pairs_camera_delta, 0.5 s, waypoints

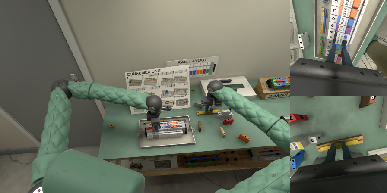R 421 93 1165, 8 69 72, -100 8 4, 21. L 64 175 1061, 9 67 73, 4 73 -68, 20. Camera 992, -10 -67 -73

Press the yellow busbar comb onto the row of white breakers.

R: position x=-30 y=-37 z=-61 grip=-21 | L: position x=-25 y=-17 z=-11 rotation rx=-0.7 ry=-4.6 rz=-5.4 grip=+23
